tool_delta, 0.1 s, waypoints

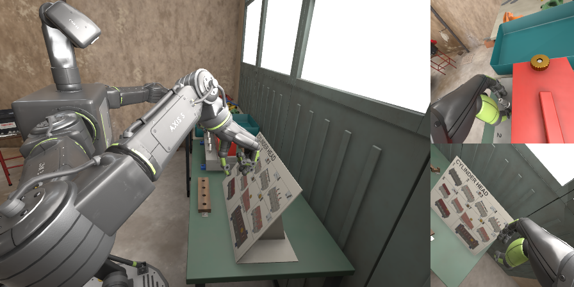R 60 267 452, 0 100 0, 94 1 34, 25, tips 15 27 124, 24 67 126, 6 67 125, -10 40 66, -21 39 60. L -33 482 1290, 27 96 2, 52 -13 -84, 30, tips 15 -24 124, 24 -69 125, 6 -69 125, -10 -40 66, -21 -39 59. Base. Camera 1403, 1 40 92, 100 -3 0

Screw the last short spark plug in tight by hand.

R500500500500500499501t500500500i500500500m500501500r500500500l500500500 L501497500500500507499t500501500i500500500m500500500r500500500l500499499 B500500500
